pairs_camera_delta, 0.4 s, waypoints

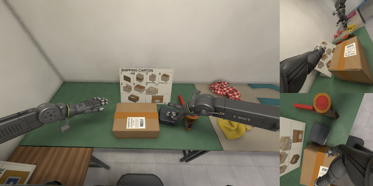R 154 89 590, -81 -13 57, 30 75 59, 70, tips 13 -2 104, 20 81 106, 5 80 105, -8 34 56, -18 33 50. L -236 109 571, 21 50 84, -74 65 -20, 25, tips 47 -87 62, 22 -120 81, 3 -129 86, -15 -122 81, -34 -103 72. Base. Camera 1538, 0 -66 -75

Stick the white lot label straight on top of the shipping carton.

R: position x=+1 y=+1 z=-2 grip=-1 thumb thumb_x=+0 thumb_y=+0 thumb_z=+0 index index_x=+0 index_y=+0 index_z=+0 middle middle_x=+0 middle_y=+0 middle_z=+0 ring ring_x=+0 ring_y=+0 ring_z=+0 little little_x=+0 little_y=+0 little_z=-1 | L: position x=+0 y=+0 z=+0 grip=-1 thumb thumb_x=+0 thumb_y=+0 thumb_z=+0 index index_x=+0 index_y=+0 index_z=+0 middle middle_x=+0 middle_y=+0 middle_z=+0 ring ring_x=+0 ring_y=+0 ring_z=+0 little little_x=+0 little_y=+0 little_z=-1 | base forward=+0 left=+0 turn_left=+0.0
